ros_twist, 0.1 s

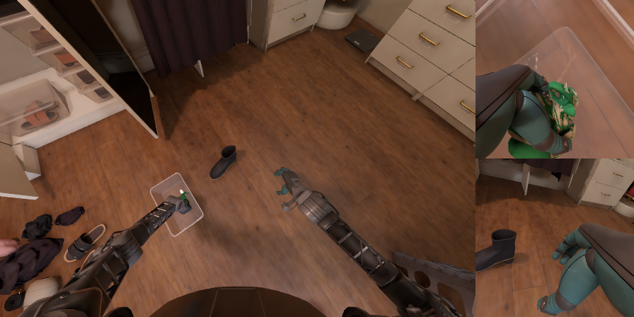R 370 -178 454, 7 26 -96, 100 -2 7, 64, tips 15 7 124, 21 86 125, 4 87 125, -13 87 122. L 323 369 68, 51 35 -79, 64 46 62, 67, tips 15 -9 125, 21 -96 126, 4 -85 126, -12 -90 122. Base. Head 0 69. Camera 216 0 1150, 36 0 -93, 0 -100 0

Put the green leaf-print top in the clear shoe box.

right_twist: {linear: {x: 0.000, y: 0.000, z: 0.000}, angular: {x: 0.00, y: 0.00, z: 0.00}}
right_gripper: {position: 0.064}
right_thumb: {thumb_x: 0.000, thumb_y: 0.000, thumb_z: 0.000}
right_index: {index_x: 0.000, index_y: 0.000, index_z: 0.000}
right_middle: {middle_x: 0.000, middle_y: 0.000, middle_z: 0.000}
right_ring: {ring_x: 0.000, ring_y: 0.000, ring_z: 0.000}
left_twist: {linear: {x: 0.000, y: 0.000, z: 0.000}, angular: {x: 0.00, y: 0.00, z: 0.00}}
left_gripper: {position: 0.060}
left_thumb: {thumb_x: 0.000, thumb_y: 0.130, thumb_z: 0.000}
left_index: {index_x: 0.010, index_y: -0.070, index_z: -0.010}
left_middle: {middle_x: 0.000, middle_y: 0.000, middle_z: 0.000}
left_ring: {ring_x: 0.000, ring_y: 0.000, ring_z: 0.000}
cmd_vel: {linear: {x: 0.000, y: 0.000}, angular: {z: 0.00}}
head: {pan: 0.00, tilt: 0.00}
